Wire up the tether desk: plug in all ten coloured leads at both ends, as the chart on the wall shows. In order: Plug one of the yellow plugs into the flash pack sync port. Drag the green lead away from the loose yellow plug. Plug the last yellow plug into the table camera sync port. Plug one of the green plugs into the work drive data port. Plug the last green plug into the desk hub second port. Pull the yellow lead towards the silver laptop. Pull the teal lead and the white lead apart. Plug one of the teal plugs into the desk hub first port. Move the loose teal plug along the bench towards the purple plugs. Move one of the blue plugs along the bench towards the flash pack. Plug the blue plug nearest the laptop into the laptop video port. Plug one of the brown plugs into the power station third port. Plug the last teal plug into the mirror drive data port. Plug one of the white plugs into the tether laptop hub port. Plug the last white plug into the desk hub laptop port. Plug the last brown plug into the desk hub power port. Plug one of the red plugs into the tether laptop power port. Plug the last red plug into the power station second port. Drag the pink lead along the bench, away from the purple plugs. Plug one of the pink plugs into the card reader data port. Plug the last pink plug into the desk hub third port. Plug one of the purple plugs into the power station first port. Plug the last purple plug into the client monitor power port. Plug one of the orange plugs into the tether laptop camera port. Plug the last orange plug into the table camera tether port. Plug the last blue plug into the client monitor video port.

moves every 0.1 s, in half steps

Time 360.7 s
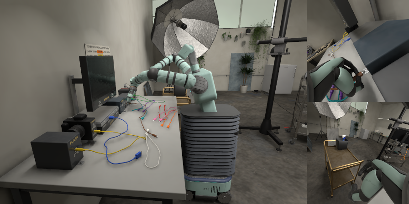C516 R510570696476587544588500548015t514520591i514559592m506537562e557505700 L446594571476597500499500600000t514466590i516448591m505462553e500531539

L508496498
Lt505482488i503518488m500500499
Lt504486491i502514491
Lt503490495i501510494
Lt503491495
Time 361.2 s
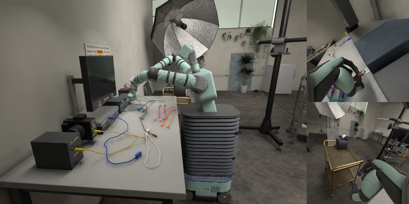C516 R510570697476587544588500548015t514520591i514559592m506537562e557505700 L446594571476597500499500600000t514466590i516448591m505462552e500531539

hold
hold
hold
hold
hold
